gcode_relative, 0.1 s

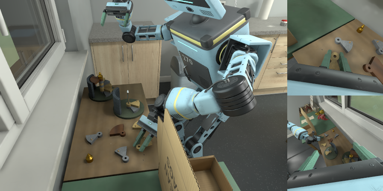R 488 -208 408, 46 67 -58, 82 -57 0, 110. L 558 279 27, 72 30 -63, 38 -92 0, 25. Base. Camera 752 765 639, -34 -76 -56, -91 41 0

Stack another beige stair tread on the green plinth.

T2 G91 G1 X-4.8 Y-10.2 Z10.9 A0.0 B0.0 C-0.6 S0.0
